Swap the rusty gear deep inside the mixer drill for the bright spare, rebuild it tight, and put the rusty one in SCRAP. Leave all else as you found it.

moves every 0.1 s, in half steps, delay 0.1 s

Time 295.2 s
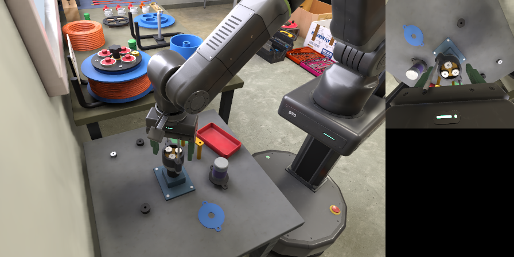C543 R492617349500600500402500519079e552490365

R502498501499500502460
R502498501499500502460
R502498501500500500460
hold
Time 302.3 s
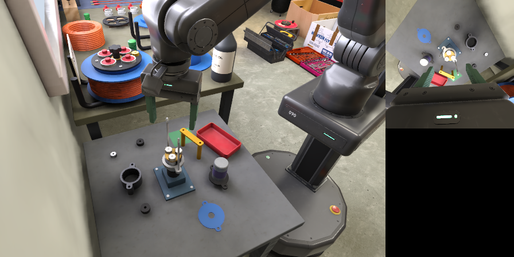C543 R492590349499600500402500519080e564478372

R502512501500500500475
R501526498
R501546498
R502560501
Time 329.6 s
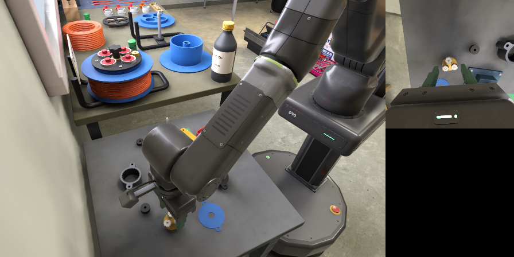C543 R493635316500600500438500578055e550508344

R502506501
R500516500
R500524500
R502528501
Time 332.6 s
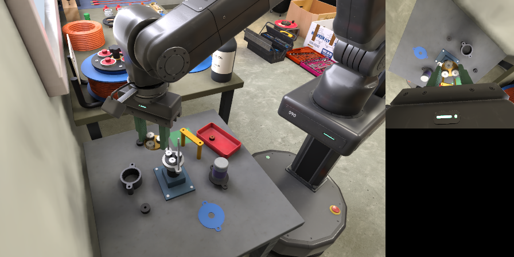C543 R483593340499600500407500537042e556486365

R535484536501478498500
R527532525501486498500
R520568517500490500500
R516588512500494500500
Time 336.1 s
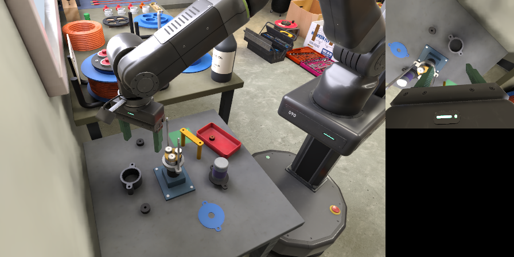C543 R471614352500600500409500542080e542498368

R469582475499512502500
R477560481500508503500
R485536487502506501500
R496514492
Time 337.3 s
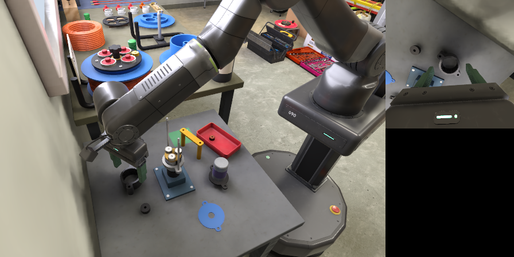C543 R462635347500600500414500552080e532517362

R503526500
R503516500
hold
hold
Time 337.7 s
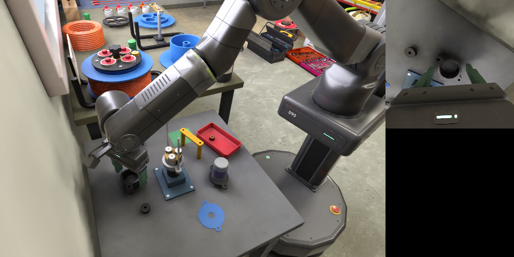C543 R462641346500600500414500552080e531520361

R500498500
hold
R503500500500500500460
R503498500500500500460
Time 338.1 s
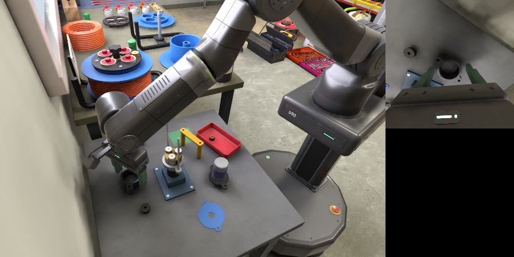C543 R462641346500600500414500552080e531521361

R503498500500500500460
R502498501500500500460
R502498501500500500490
R502498501500500500490
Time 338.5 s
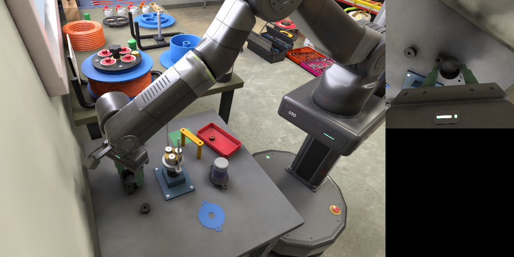C543 R462641346500600500414500552057e531521361

R502498501500500500490
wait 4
R507486500500498500500
R513470500500496500500
R520440500499494502500
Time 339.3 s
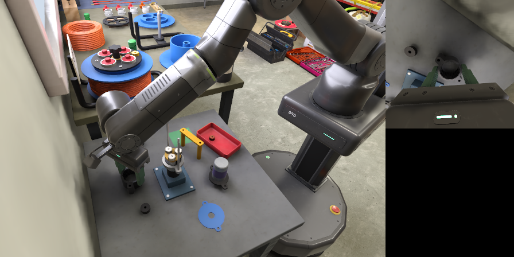C543 R463640347500600500414500551057e531520362

R528414503500490500500
R532400504500488500500
R536398502500488500500
R538396503500490500500
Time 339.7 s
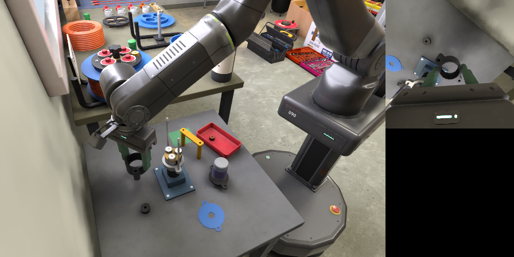C543 R469622347500600500410500544057e538507364

R535394503500488500500
R535396503500488500500
R538398503500488500500
R540404502500488500500
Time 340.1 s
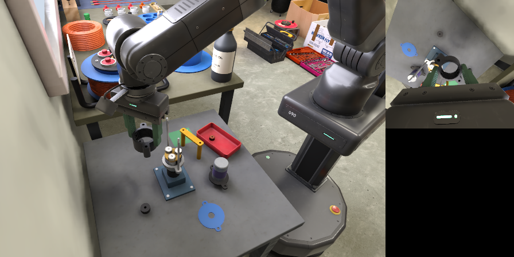C543 R476600348499600499407500536057e550491368

R545414503500486500500
R555442506501480498500
R561472505500478500500
R545498503500486500500
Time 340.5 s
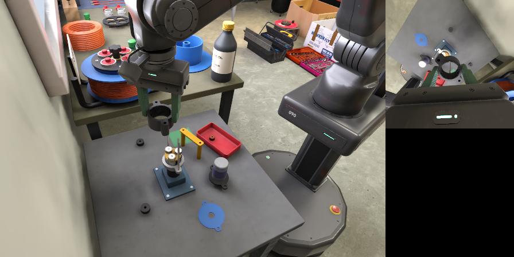C543 R487585349500600500403500524057e562479372

R526512502500492500500
R509512502
hold
R502498501
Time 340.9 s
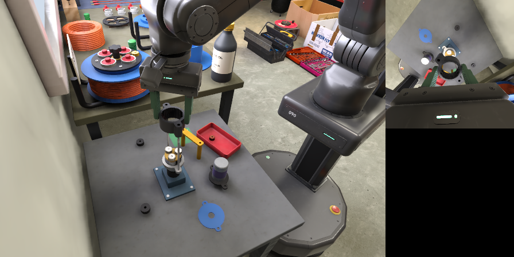C543 R492587349500600500402500518057e566476373

hold
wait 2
R503504500
R503510500
R503514500
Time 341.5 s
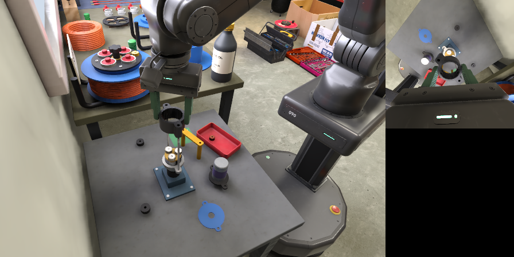C543 R492587349500600499402500518057e565477373

R502512501
hold
hold
hold
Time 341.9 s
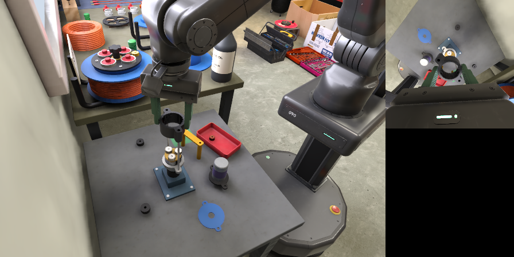C543 R492590349500600500402500518057e564478372

hold
R500508500
R500522500
R502538501
R502550501
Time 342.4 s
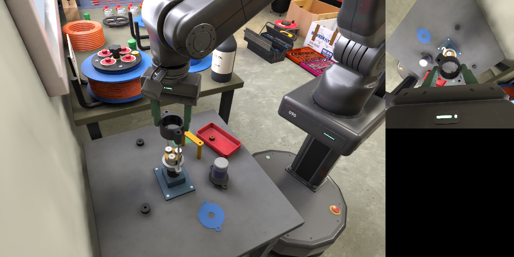C543 R492593349500600500402500518057e563479371

R502556501
R503554500
R503546500
R502536501
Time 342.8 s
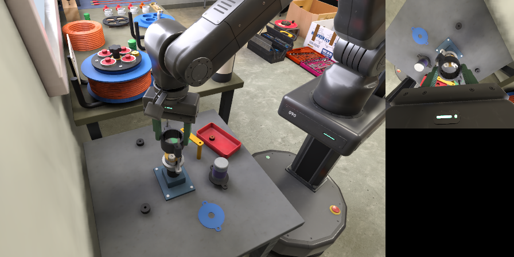C543 R492605349500600500402500518057e558484368

R502526501
R502522501
R503520500
R503520500
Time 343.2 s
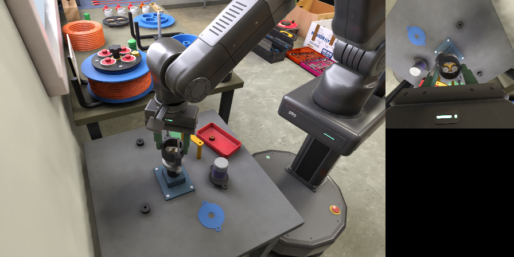C543 R492612349500600500402500518057e554487367

R502518501
R502514501
R502506501
hold
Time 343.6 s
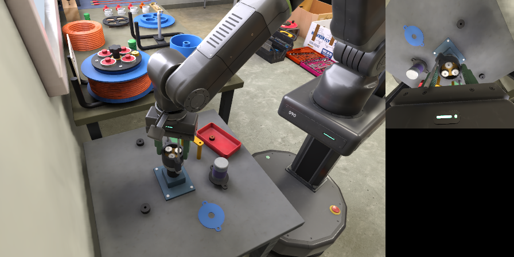C543 R492617349500600500402500518057e552490365

hold
R502500501500502500523
hold
hold
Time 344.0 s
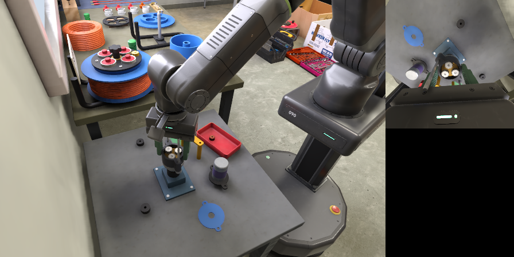C543 R492617349500600500402500519057e552490365

hold
hold
hold
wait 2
R503486500
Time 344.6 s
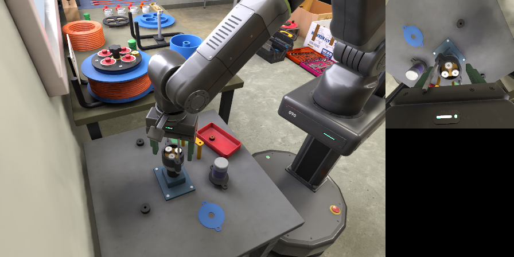C543 R492617349500600500402500519080e552490365

R501472498
R503460492
R506458482500498500500
R515474459
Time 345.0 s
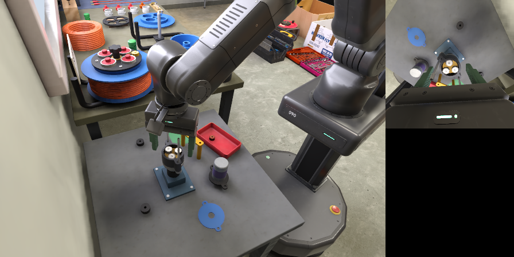C543 R492611348500600500402500519080e554487366

R526494437
R539512427500498500500
R548524431
R550548445500498500500
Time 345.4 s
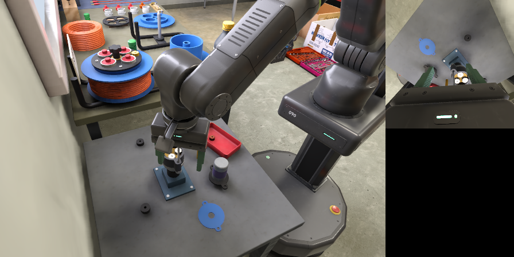C543 R498611334500600500402500518080e559487361

R547570460
R547580470500498500500
R551580475
R550576482
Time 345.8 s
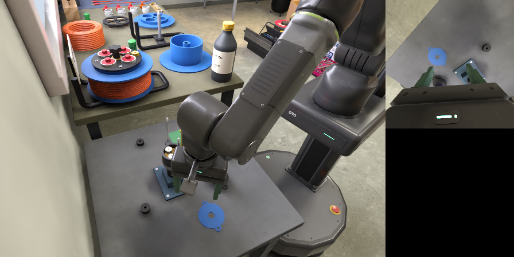C543 R509627325500600500401500516080e559493351

R545566486
R534546491498498499500
R522528497
R511512498
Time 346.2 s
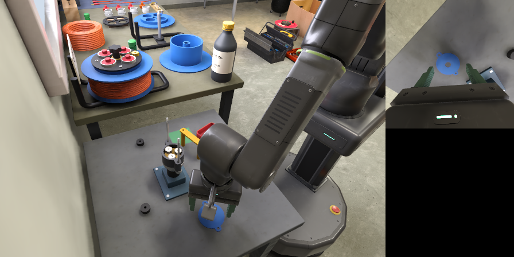C543 R517639322500600500401500516080e559500343

hold
hold
hold
R500508503
R500518503
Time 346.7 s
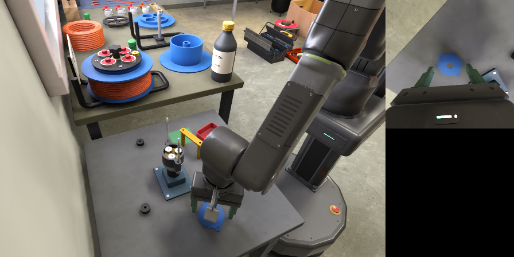C543 R518641322500600500401500516080e559501342

R499522502
R500518500499502502500
R502510501
hold
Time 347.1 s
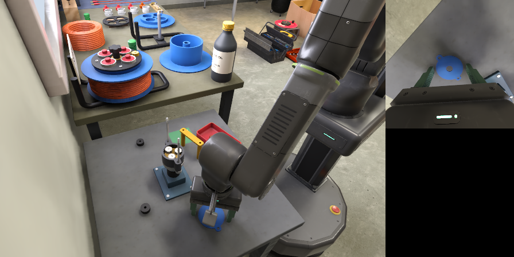C543 R518645322500600500401500516080e557504340

hold
R502502501502500501482
hold
R502502501500500500500
hold
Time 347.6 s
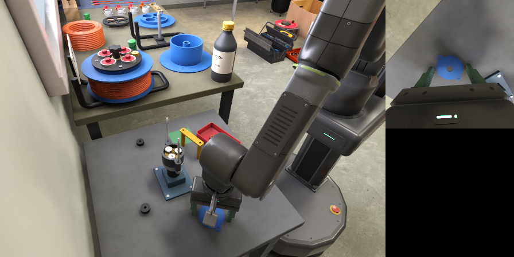C543 R518645322500600500401500516080e557504340

hold
hold
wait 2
R500488507
R498472513
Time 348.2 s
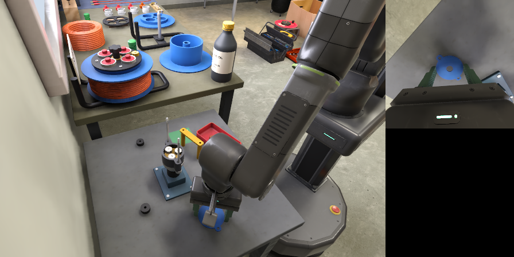C543 R518645322500600500401500516067e557504340

R496446522
R494424528
R492408534
R489402534
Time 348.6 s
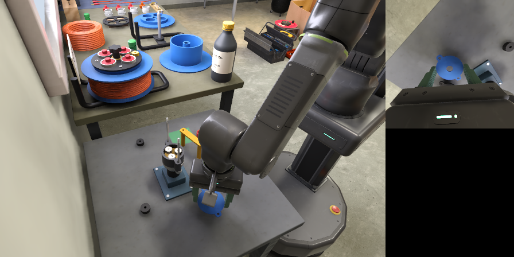C543 R517632327500600500401500516067e560496346

R488400533
R485400534
R485400531
R483402530
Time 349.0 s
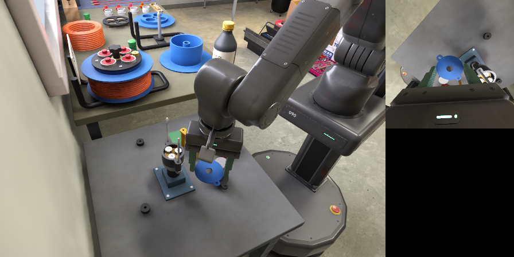C543 R513610335500600500401500516067e567482359

R479406529
R473416530
R455440537
R438464544
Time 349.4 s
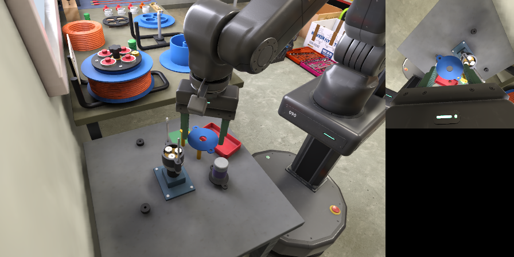C543 R508591341500600500401500516067e573474369

R430484541
R434496529
R455510517
R480518507
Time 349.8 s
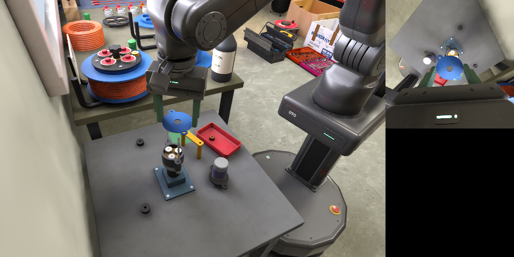C543 R493588348500600500401500516067e567476372

R495512504
R500502500
hold
hold
R503506500
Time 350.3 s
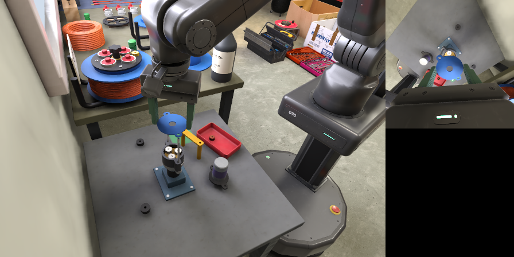C543 R492591349500600500401500516067e564478372

R503514500
R503516500
R503514500
R502508501
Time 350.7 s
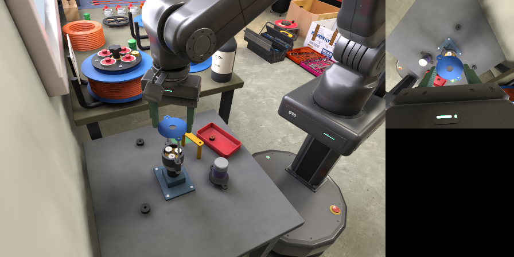C543 R492594349500600500401500516067e563479371

R502502501
hold
hold
R502512501
R502528501
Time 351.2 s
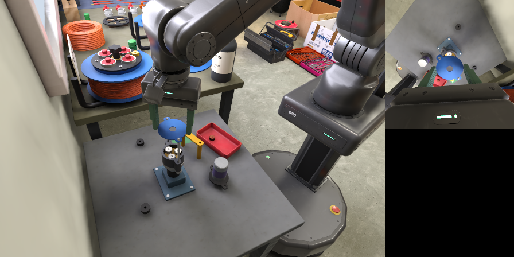C543 R492595349500600500401500516067e562479371

R500544500
R501554498
R503560500
R502556501
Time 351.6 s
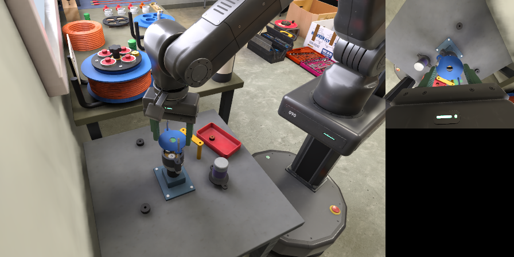C543 R492605349500600500401500516067e558483369

R502542501
R502526501
R502512501
hold
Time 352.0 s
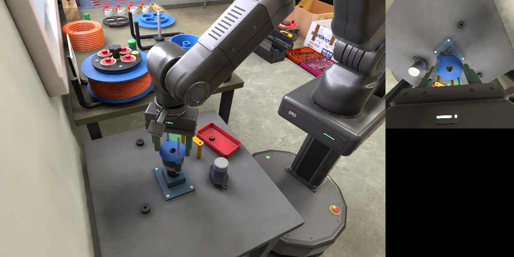C543 R492614349500600500401500516067e554488366

hold
R502500501500500500512
hold
hold
hold
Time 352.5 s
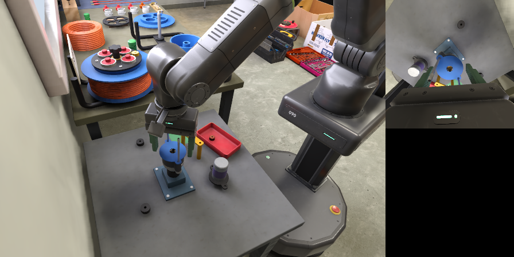C543 R492614349500600500401500516079e554488366

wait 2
R503486500
R507474500
R519470501
R538474503
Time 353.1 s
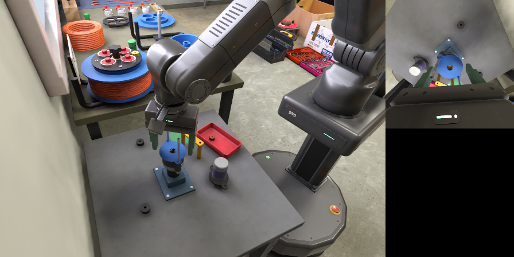C543 R492611349500600500401500516079e555487367

R562488504
R582504503
R592518503
R591528505
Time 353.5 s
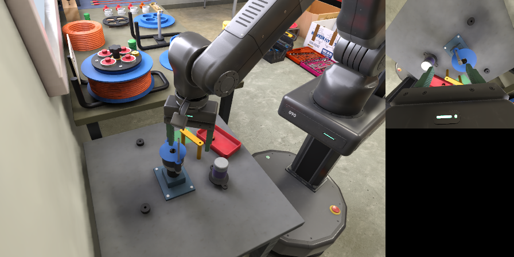C543 R504609349500600500401500516079e563480368

R576540504500498500500
R562548504
R542540504
R526522502
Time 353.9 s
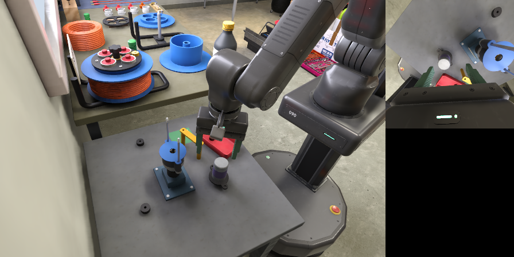C543 R521618350500600500401500516079e567479364

R513508502
hold
hold
hold
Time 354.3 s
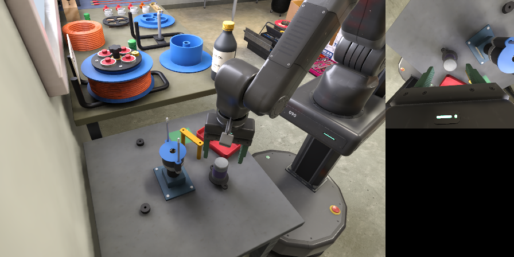C543 R524621350500600500401500516079e566480363

R500512500500500500476
R500524500
R500538500
R500546500
R502540501
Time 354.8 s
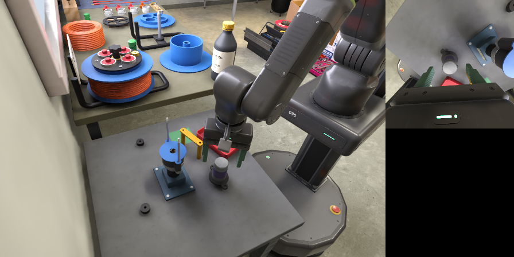C543 R524626350500600500401500516078e563484360

R502524501
R502510501
hold
R502498501
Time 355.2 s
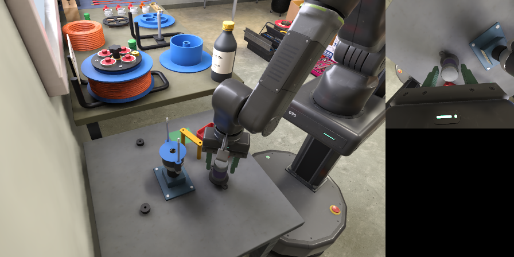C543 R524632350500600500401500516055e560488357

hold
R502498501500500500460
R502498501500500500460
R502498501500500500460
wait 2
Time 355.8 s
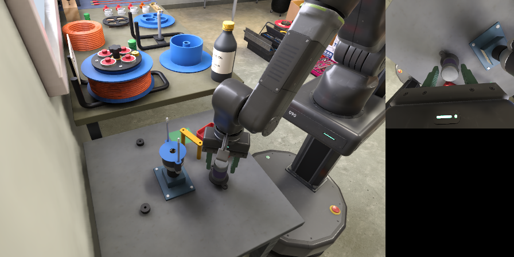C543 R524632350500600500401500516047e560488357

R500500500500500500462
hold
hold
hold
hold
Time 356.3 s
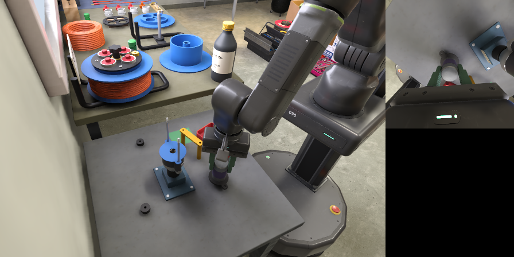C543 R524632350500600500401500516039e560488357

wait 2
R497486500
R492470501
R483440500
R476414499
R470400500
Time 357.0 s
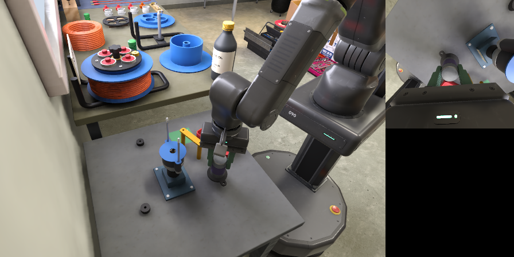C543 R522626350500600500401500515039e562484361

R468398499
R467396498
R466394499
R466396499
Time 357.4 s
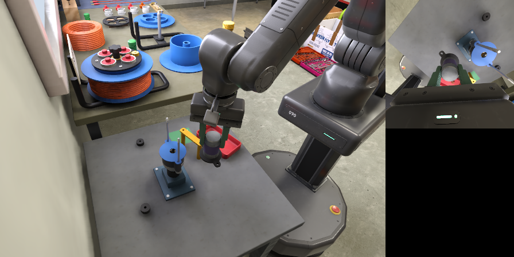C543 R515604350500600500401500515039e571474370

R464398498
R460402498
R456412500
R443438500
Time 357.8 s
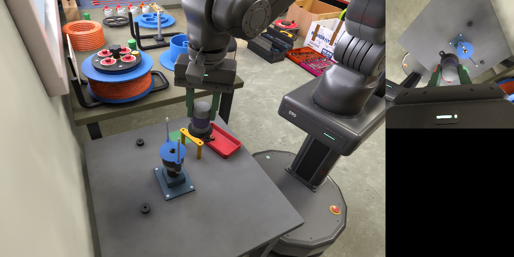C543 R506582349500600500401500515039e577469376

R432466497
R445500497
R467526498
R487534500
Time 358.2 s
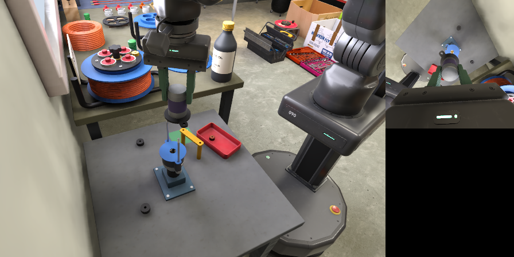C543 R494574349501600500401500516039e571472376

R497530500
R502516501
hold
hold
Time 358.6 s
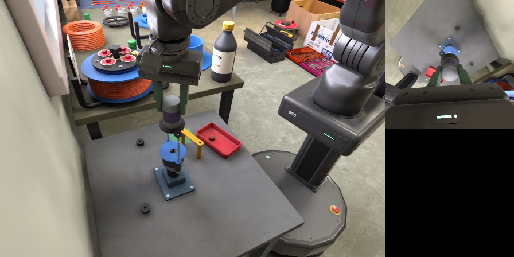C543 R491581349500600500401500516039e567475374

R504496501
hold
R503502500
R503510500
